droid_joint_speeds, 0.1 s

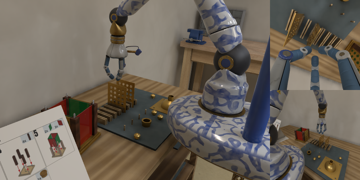R joints 8 29 10 104 -6 47 -85, 514 0 181, 0 0 -100, 0 100 0, 18, tips 0 -17 147, 14 9 146, -14 8 147. Torso joints 577. Base. Camera -58 820 542, 46 -80 -39, -85 -52 6

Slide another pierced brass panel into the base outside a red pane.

[0.03, 0.03, -0.01, -0.02, 0.00, -0.01, -0.03, 0.88, 0.000, 0.000, 0.000, 0.000, 0.000, 0.000, 0.000, 0.000, 0.000, 0.000, 0.000, 0.000, 0.00]
